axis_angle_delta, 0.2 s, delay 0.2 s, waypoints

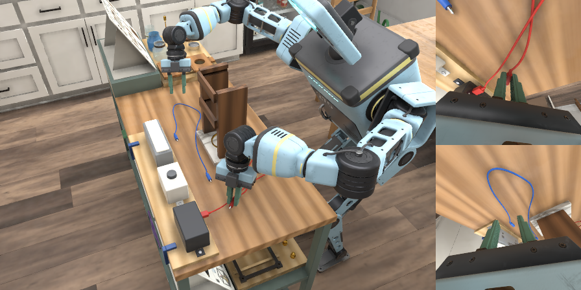R 588 -356 115, 15 38 -91, -93 38 1, 38. L 590 187 50, 17 17 -97, -70 71 0, 11. Base. Camera 880 822 906, -27 -69 -67, -93 38 -2

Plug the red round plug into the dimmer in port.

right position: 0.0 -0.1 0.0
left position: 0.4 -2.2 1.5; rotation: -0.39 0.04 -0.92 8.3; gripper: 0.0
base: 0.0 0.0 0.0
